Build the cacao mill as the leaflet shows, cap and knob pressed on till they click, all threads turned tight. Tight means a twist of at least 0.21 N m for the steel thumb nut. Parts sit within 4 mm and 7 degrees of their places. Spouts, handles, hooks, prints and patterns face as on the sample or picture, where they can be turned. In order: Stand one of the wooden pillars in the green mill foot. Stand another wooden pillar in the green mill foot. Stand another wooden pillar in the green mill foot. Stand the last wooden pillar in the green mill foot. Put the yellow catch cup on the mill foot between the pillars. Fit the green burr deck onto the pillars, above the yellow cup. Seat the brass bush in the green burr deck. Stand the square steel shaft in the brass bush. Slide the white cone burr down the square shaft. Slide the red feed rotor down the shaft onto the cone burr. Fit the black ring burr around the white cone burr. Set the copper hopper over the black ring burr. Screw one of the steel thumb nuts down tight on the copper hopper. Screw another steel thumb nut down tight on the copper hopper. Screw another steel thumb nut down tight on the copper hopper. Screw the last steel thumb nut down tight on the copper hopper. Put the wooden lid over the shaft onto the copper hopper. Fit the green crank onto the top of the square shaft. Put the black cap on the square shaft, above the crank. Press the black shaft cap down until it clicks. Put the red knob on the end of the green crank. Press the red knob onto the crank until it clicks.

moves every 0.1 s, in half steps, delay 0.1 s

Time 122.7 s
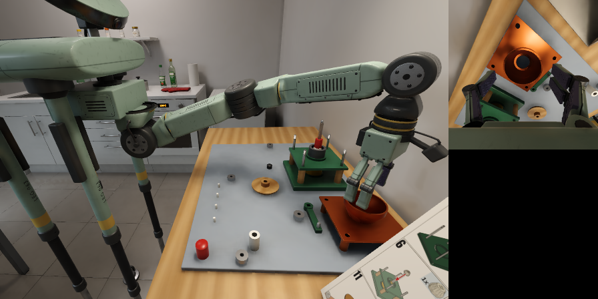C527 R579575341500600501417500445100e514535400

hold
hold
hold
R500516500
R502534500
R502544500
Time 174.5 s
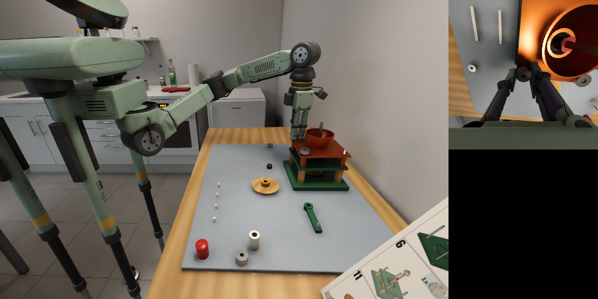C527 R560568414500600500472500404026e493535467

R500502500500628500500
R500502500500628500500e502504500
R500502500500628500500e498496500
R500502500500626500500
R500502500500628500500e498496500
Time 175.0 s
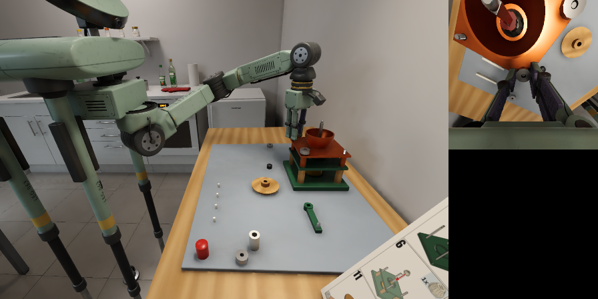C527 R560569414500600500404500472026e492535467

R498502500500628500500e500498500
R498502500500624500500
R498502502500626500500e498500502
R498502502500628500500
R498502502500618500510e502506502
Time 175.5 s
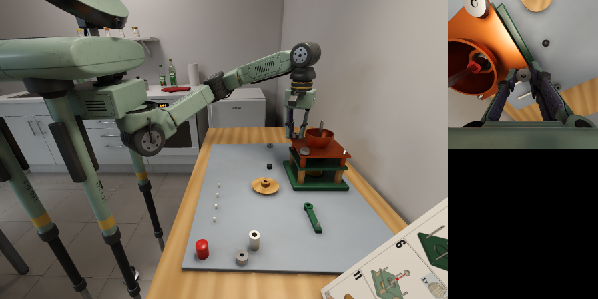C527 R560569414500600500433500574026e492535467

R498502502500578500508
R498500500500532500500
R500498498
R502498498500492500500
R502500500500450500500
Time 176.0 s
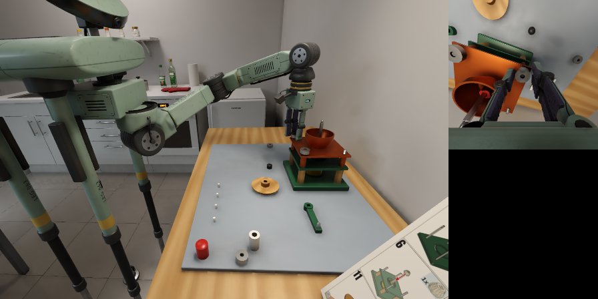C527 R560569414500600500471500596034e493536467

R500500500500404500500
R500500500500376500500
R500500500500374500500
R500498500500374500500
R500498502500374500500
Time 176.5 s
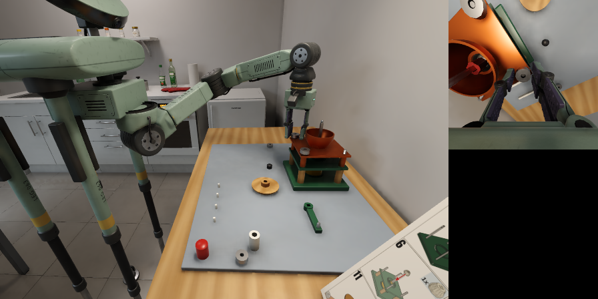C527 R560569414500600500408500540034e490530467

R500500500500374500500
R500500500500370500500e491480495
R500500500500372500500e496490497
R500500502500372500500e496492498
R500500502500374500500e500500500
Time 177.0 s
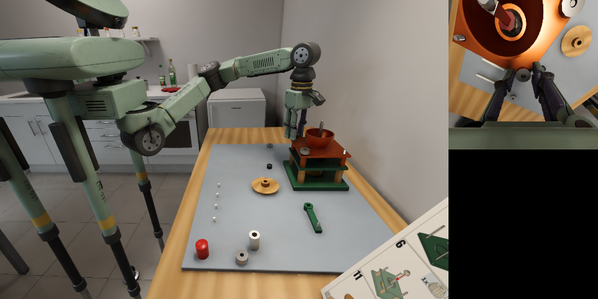C527 R560569414499600500431500428034e488525466

R500500500500372500500e500500500
R500500500500372500500e502506502
R500500500500372500500e500500502
R500500500500374500500e502504502
R500500500502374500500
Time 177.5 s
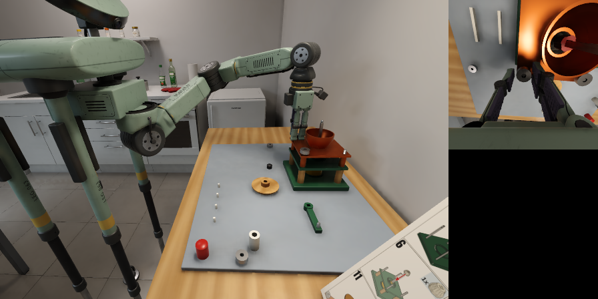C527 R560569415500600499524500403034e488526466

R500500500500372500500e500502500
R498498500500372500500e498498500
R498500500500372500500e502510504
R500500500500374500500
R500500498500374500500e493482495
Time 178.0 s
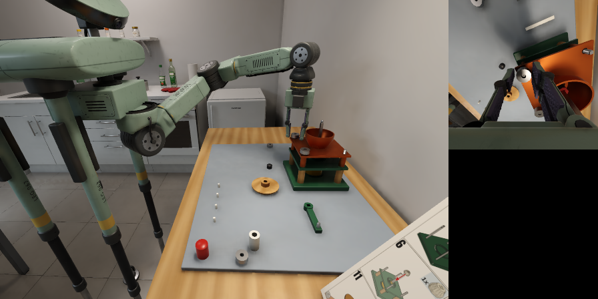C527 R560568415500600500598500480034e488525466

R500498500500382500483e498494498
R500498500500422500500
R500502500500468500500
Re502504502
hold
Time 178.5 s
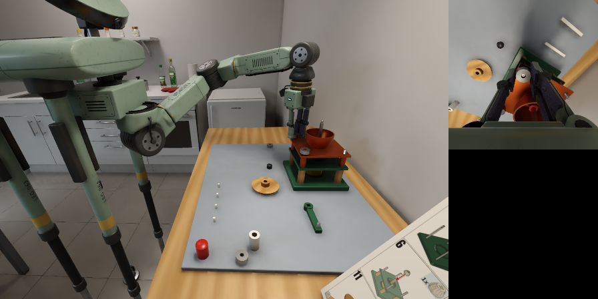C527 R560568415500600500589500546027e487524466

hold
hold
hold
R502500500500550500500
R502500500500600500500
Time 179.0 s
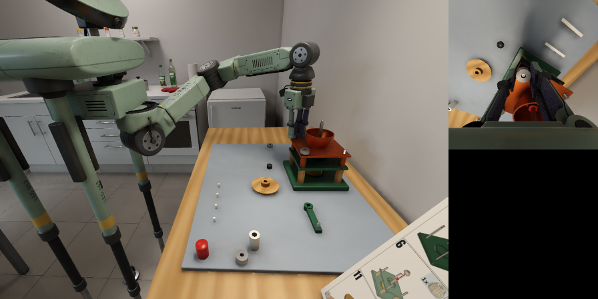C527 R560568415500600500590500543026e488526466

R502500500500624500500
R502500500500628500500
R502500500500626500500
R500500500500628500500
R500500500500626500500
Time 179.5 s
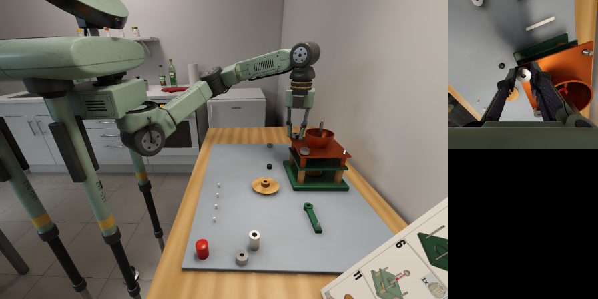C527 R560568415500600500581500441026e491533467

R500500500500628502500e506506497
R500500500500628502500
R500500500500626500500e504506500
R500500500500628500500e498498500
R498500500500628500500
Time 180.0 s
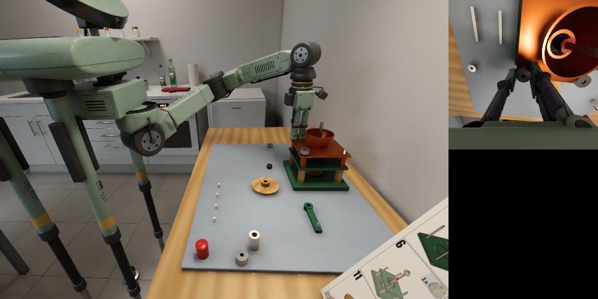C527 R561568414500600500471500404026e492535467

R498500500500626500500e500502500
R498500500500626500500e500498500
R498500500500626500500
R498500502500626500500e498494500
R500500502502626500500
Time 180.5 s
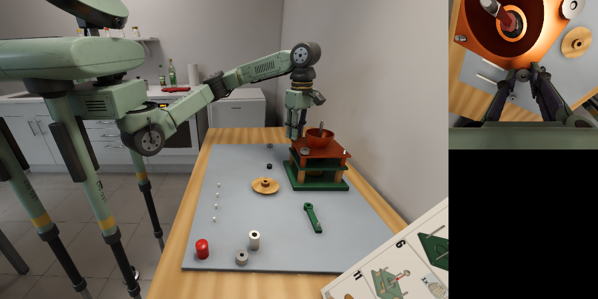C527 R561569414500600500401500484026e492535467

R500500502502626500500e502504500
R500500502500628500500e498496500
R500500502500624500500
R500500502500624500500e500506502
R500500502500618500510e496494500
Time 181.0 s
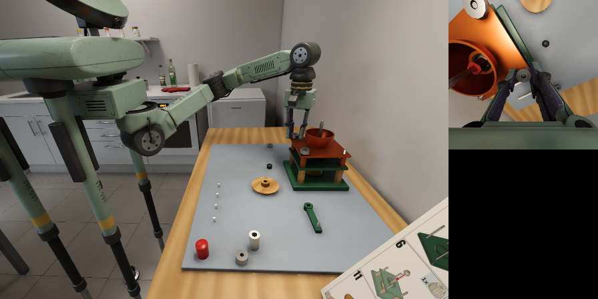C527 R560569414500600500442500581026e493536467

R500500502500578500507
hold
hold
R502502500500492500500
R500500500500450500500
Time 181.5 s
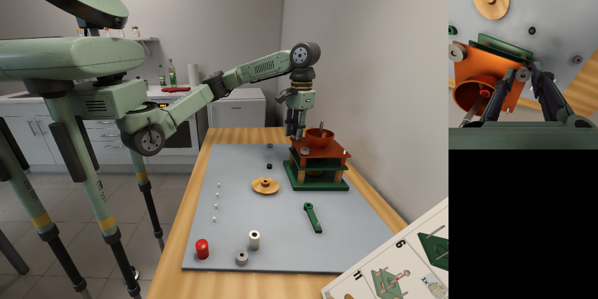C527 R560569414500600500472500596033e492534467

R500500500500404500500
R500498500502378500500e483464496
R502500500502372500500
R500500500500372500500
R500500500500374498500
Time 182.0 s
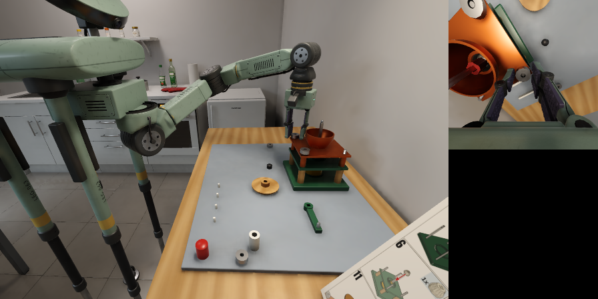C527 R561569414500600501408499540033e489527466

R500500500500372498500e496492498
R500498500500372500500
R500502502500374500500e502506502
R500500502500374500500
R500500500500374500500e504510503
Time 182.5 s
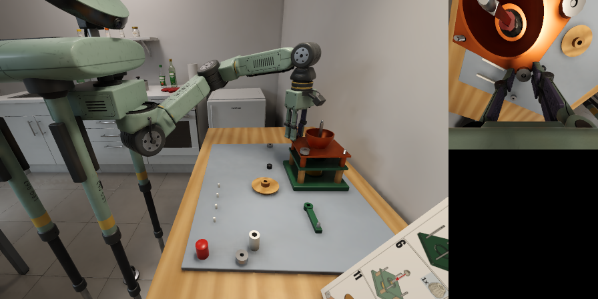C527 R560569414500600500431500428033e488525465

R500498500500372500500
R500500500500374500500e502506502
R500500500500370500500e498498500
R500502500500370500500e502508504
R500500500500372500500e498498500
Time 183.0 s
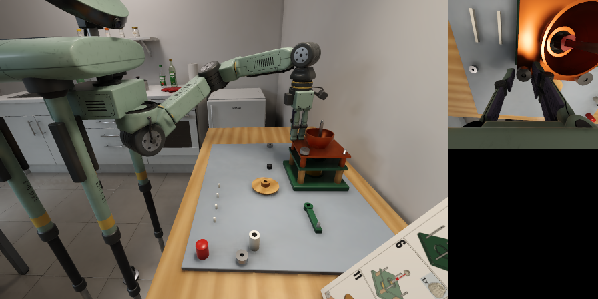C527 R560569414499600500524500403033e488526466

R500500500500374500500e498500500
R500498500502374500500e498498500
R500500500500372500500e500502502
R500500500500376500500e500502502
R500502500500372500500
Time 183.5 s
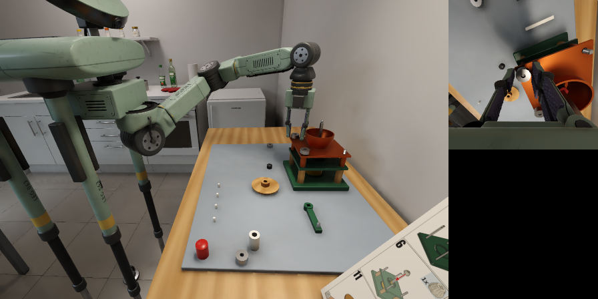C527 R560569414500600499598500479033e488526466

R500500498500380500484
R498500500500420500500
hold
hold
hold
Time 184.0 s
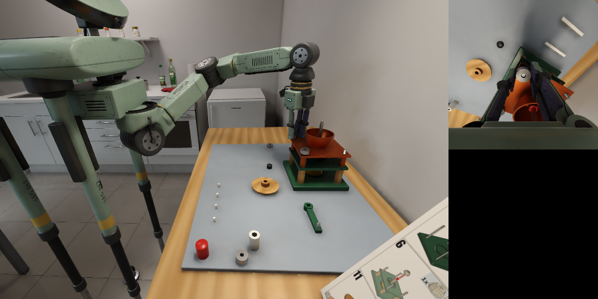C527 R560569414500600500589500545027e486522465

hold
hold
hold
R500500502500550500500
R500500502500600500500
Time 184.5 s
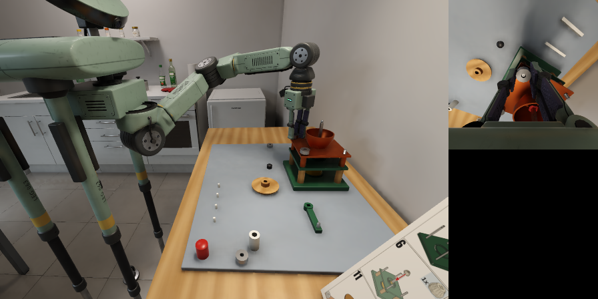C527 R560569414500600499590500544026e487523465

R500500502500628500500e517540510
R502500502500628500500
R502500502500626500500
R502500502500624500500
R500500502500628500500
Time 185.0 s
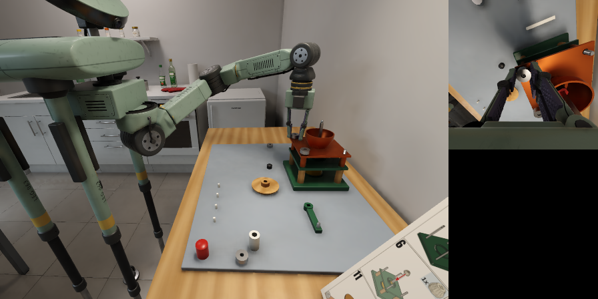C527 R560569414500600500581500441026e491531467

R500500502500628500500
R500500502500630500500e504512502
R500500500500628500500
R500500500500626500500e504508500
R500500500500628500500e498496500
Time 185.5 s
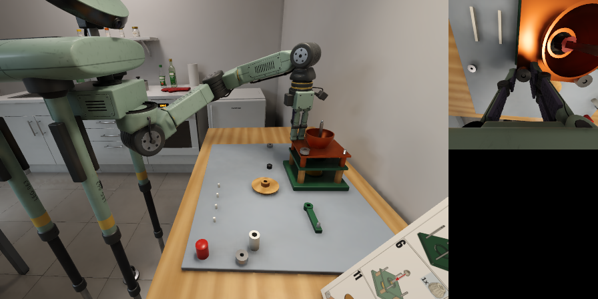C527 R560569414500600500471500404026e493535467

R500500500500626500500
R500500502500628500500e504506500
R500500502500626500500e496496500
R500500500500626500500
R500500500500628500500e498496500
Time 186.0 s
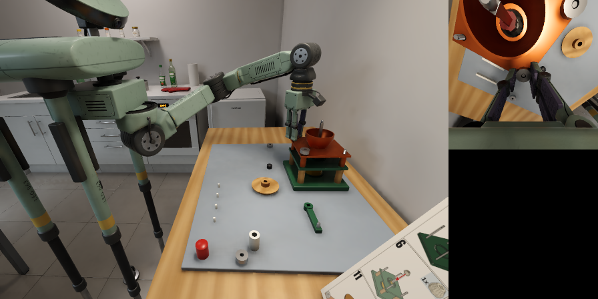C527 R561569414500600500404500473026e492535467

R500500502500626500500e496492500
R500500502500628500500
R500500502500626500500e498500502
R500500502500614500500e498494500
R500500502500602500500
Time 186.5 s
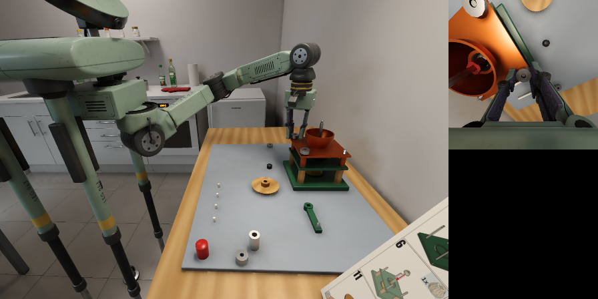C527 R560569414500600500433500574026e492534467

R500500502500586500500
R500500502500574500500
R500500502500566500500e494488501
R500498502500554500500
R500498502500532498500
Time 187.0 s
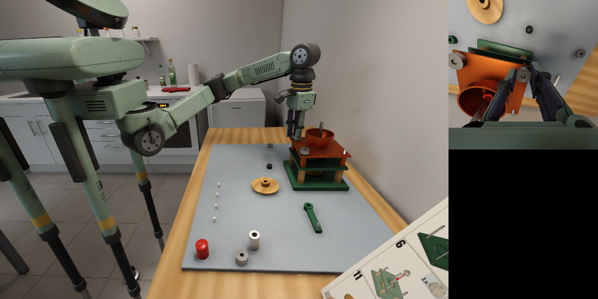C527 R560569414500600499494500600026e492535467

hold
hold
R500498502502502500510
R500498502502502500508
hold
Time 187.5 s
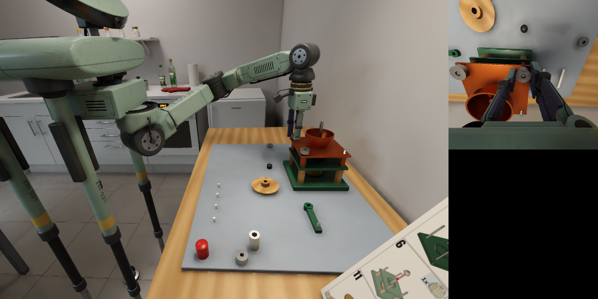C527 R560569414500600500503500600028e492535468

hold
R500498498
R500482498
R500466500
R498460504500492500500e495472491
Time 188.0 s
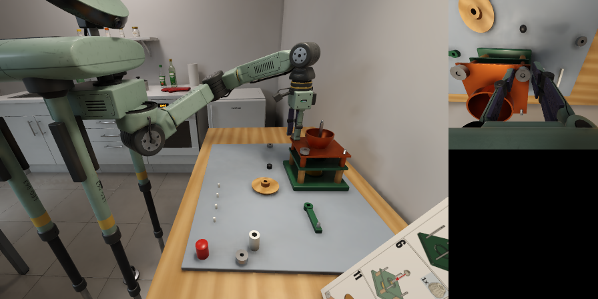C527 R560567414500600500503500600034e492533467

R497464510500480500508
R493478527500454500500
R491490541500430500500
R485506562500410500500
R483516573500402500500
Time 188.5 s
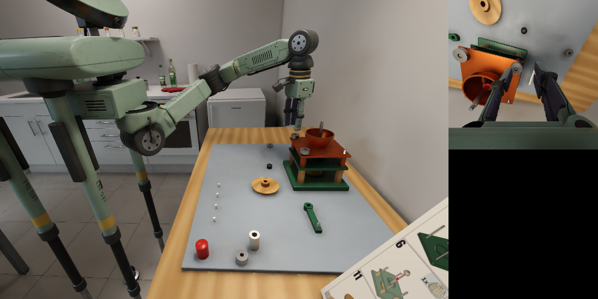C527 R559561421500600500467500594042e486528469

R484522566500398500500
R488524548500398500500
R489532542500398500500e462486519
R487540546500398500500
R486546554500396500500e467514530
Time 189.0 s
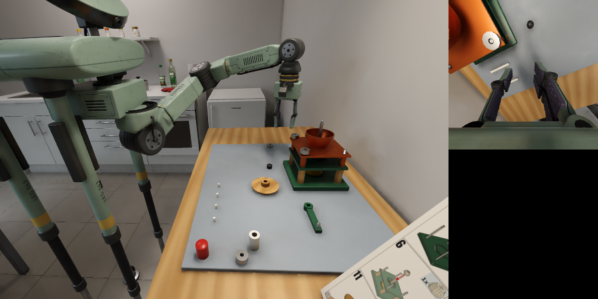C527 R555567435500600501405500532042e476525476

R487548556500396500500e470526534
R487550558500396500500
R485550558500396500500e467520528
R485548558500396500500e469528530
R486548554500400500500
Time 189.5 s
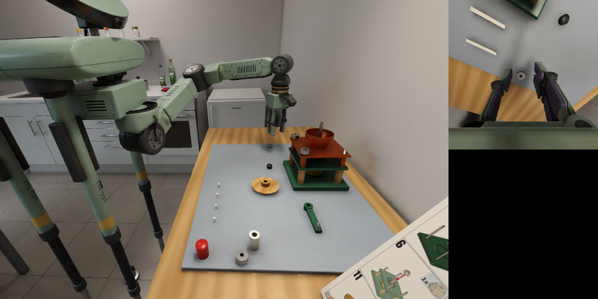C527 R551581451500600500422500438042e468531484

R489540544500416500500
R491528529502438500500
R494524517502464500500
R497524510
R499516506
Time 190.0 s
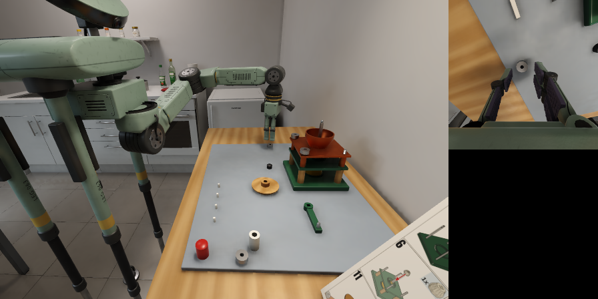C527 R549589458500600500459500409042e464532487

R500506502
hold
hold
hold
R500510500
R500520498
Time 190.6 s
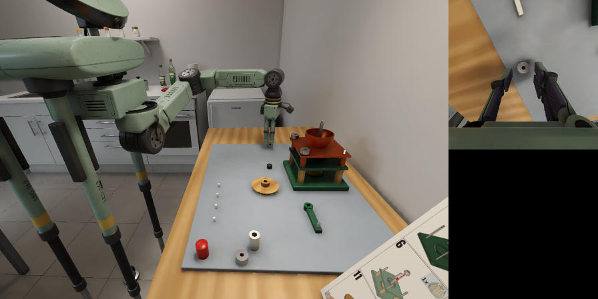C527 R549590459500600501459500409042e464533487

R502532498
R502536500
R500532500
R498524500
R500512500
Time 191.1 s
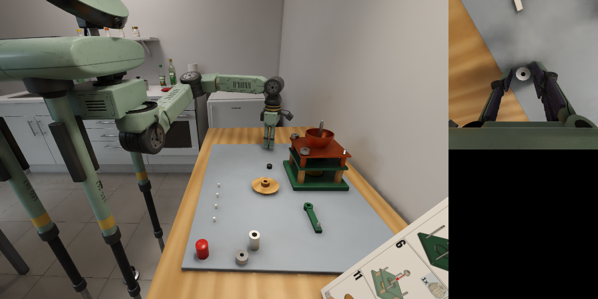C527 R549598458500600500458500409042e464536488

hold
hold
R500500500500500500476
hold
hold
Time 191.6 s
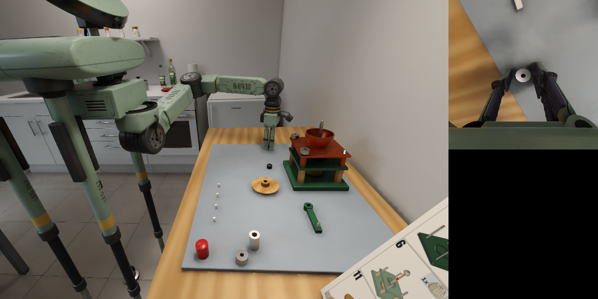C527 R549599458500600501459500409035e464537488

hold
hold
hold
hold
hold
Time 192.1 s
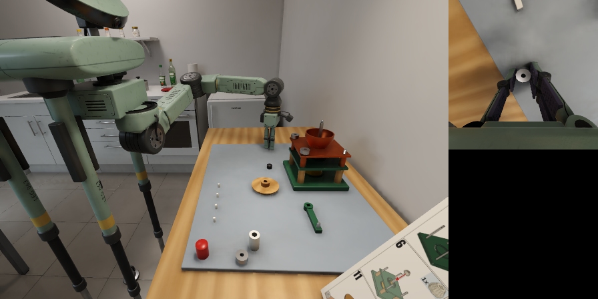C527 R549599458500600501459500409026e464537488

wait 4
R502484498
R507468495500498500500
R519456490500480500500
R532456484500456500500e532482478
R551456476500426500500e551496472
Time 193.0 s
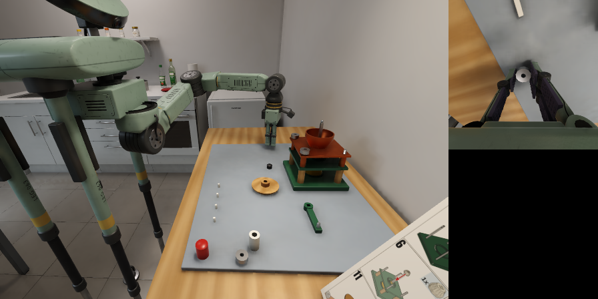C527 R553591457499600500472500404026e467533485

R568454466500404500500e567492458
R575454457500392500500
R575452453502390498500
R572452449502390498500
R570450445502390498500
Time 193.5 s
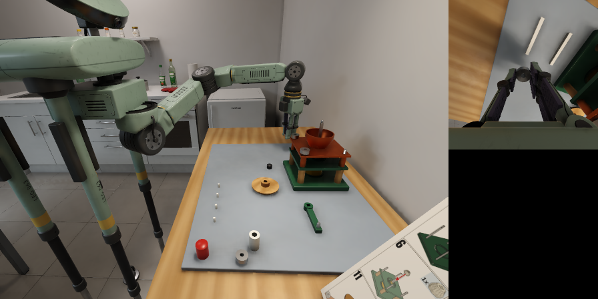C527 R569581447499600500550500414026e485528471

R565450438500390498500e566494428
R559450435500392498500e560500428
R550454434500392500500
R542454431502392500500
R535454421502392500500
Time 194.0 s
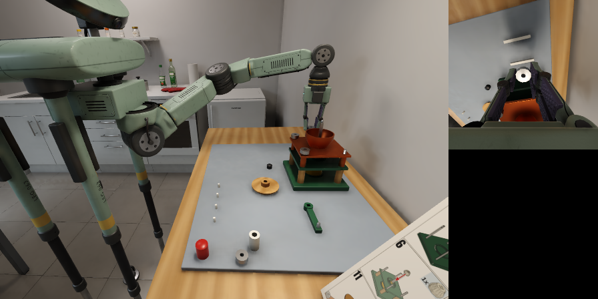C527 R584568431499600499600501492026e500526451

R528456418502398498500
R517472427500410498500
R508488449500426500500
R502508468500454500500
R502518480
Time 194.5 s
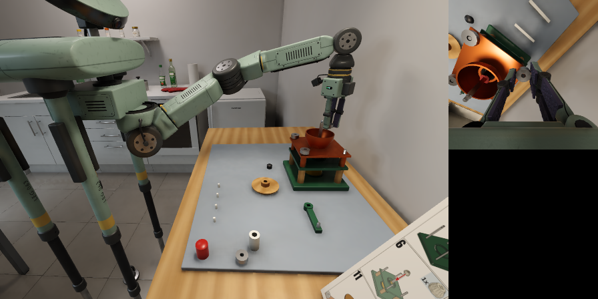C527 R589561413500600500575500566026e505523437

R499516492498498500500
R500506498498500500500
hold
hold
hold
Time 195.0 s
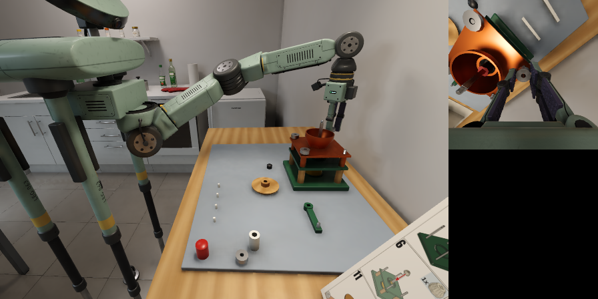C527 R589563412500600500574500567026e505524437

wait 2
R500504502500494500500
R498510504500488500500
R498516502500490500500
R500518500
R500518500
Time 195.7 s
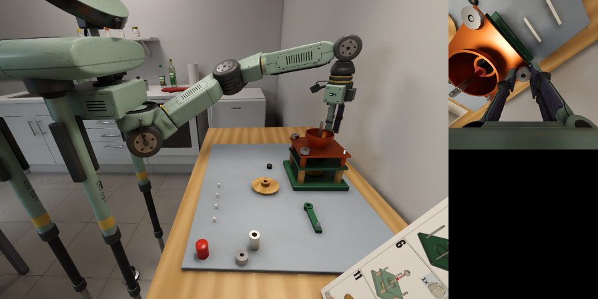C527 R589566413500600500570500571026e505524439

R500516500
R500510500
hold
hold
R500502502500548500500
R500502502500598500500
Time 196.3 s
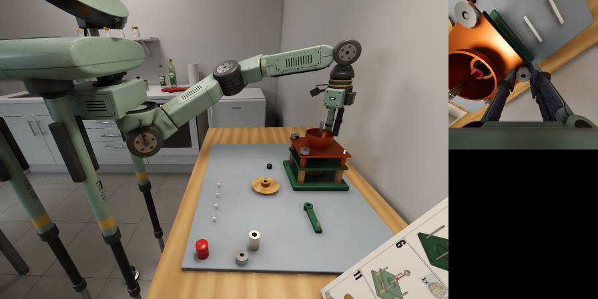C527 R589568413500600500572500570026e505525440

R500502502500624500500
R500502502500626500500
R500502502500628500500
R500502502500626500500
R500502502500628500500
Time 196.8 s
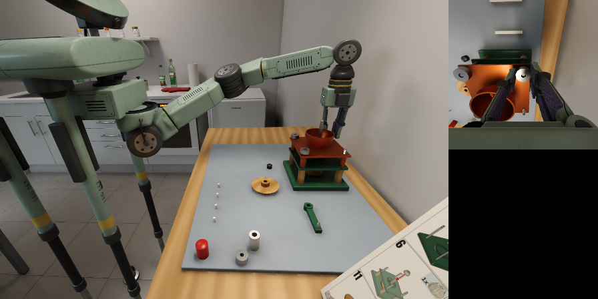C527 R589568413500600500595500470026e506528441

R500502502500628500500
R500502502500628500500
R500502502500628500500
R500502502500626500500
R500502500500626500500
